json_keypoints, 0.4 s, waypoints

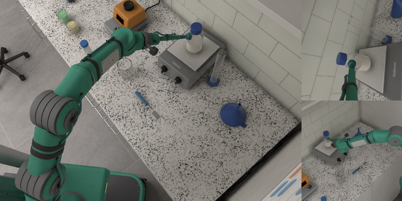R 492 753 206, 79 45 -42, -7 -62 -78, 0. Camera 474 81 1066, -12 38 -92, 99 11 -8
{"arm": {"points": [397.6, 698.5, 256.8, 492.5, 759.0, 214.0, 491.2, 746.6, 198.3]}}

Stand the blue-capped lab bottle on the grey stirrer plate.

{"arm": {"points": [398.0, 699.1, 244.8, 494.5, 771.5, 217.4, 490.4, 734.4, 170.5]}}
